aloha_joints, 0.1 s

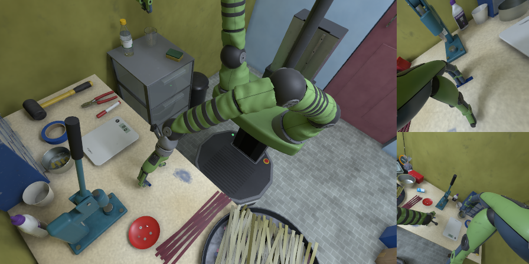R joints 1 -5 29 76 -30 82 19, 463 -240 1498, 0 0 -100, 100 0 0, 118, tips 15 -28 141, 23 110 144, 6 110 144. L joints -34 58 -2 88 -67 36 88, 658 -116 920, -7 0 -100, -100 -6 7, 86, tips 15 10 143, 23 -91 143, 6 -91 143. Torso joints 507. Camera 862 203 1769, -47 -32 -82, -68 72 10
[-0.600, 1.009, -0.040, 1.528, -1.174, 0.623, 1.540, 0.73, 0.015, 0.010, 0.143, 0.023, -0.091, 0.143, 0.006, -0.091, 0.143, 0.014, -0.093, 0.500, 1.324, -0.516, 1.437, 0.325, 1.00, 0.015, -0.028, 0.141, 0.023, 0.110, 0.144, 0.006, 0.110, 0.144, 0.507]

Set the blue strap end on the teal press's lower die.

[-0.573, 0.985, -0.015, 1.569, -1.190, 0.585, 1.478, 0.74, 0.015, 0.010, 0.143, 0.023, -0.092, 0.144, 0.006, -0.092, 0.144, 0.013, -0.092, 0.501, 1.320, -0.517, 1.440, 0.325, 1.00, 0.015, -0.028, 0.141, 0.023, 0.110, 0.144, 0.006, 0.110, 0.144, 0.507]
